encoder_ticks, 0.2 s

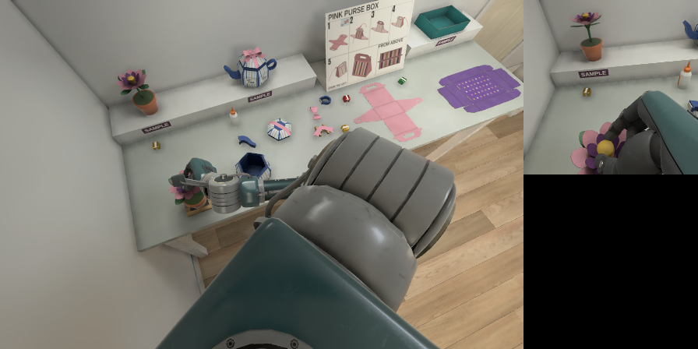R joints -7 36 -36 121 -21 -60 118, 442 -109 176, 47 48 -74, 70 -72 -2, 8, tips 15 29 124, 16 60 125, 7 45 63, -10 42 56, -22 42 51. Torso joints 905. Base. Head -50 65. Camera 90 -50 804, 27 -32 -91, -76 -65 0
1963,2458,1633,3425,1808,1365,3394,8,15,29,124,16,60,125,7,45,63,-10,42,56,-22,42,51,905,0,0,2048,1481,2787

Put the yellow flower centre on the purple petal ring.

1963,2455,1633,3412,1812,1375,3396,0,16,38,122,17,52,123,7,45,63,-10,42,56,-22,42,51,905,0,0,2048,1481,2787
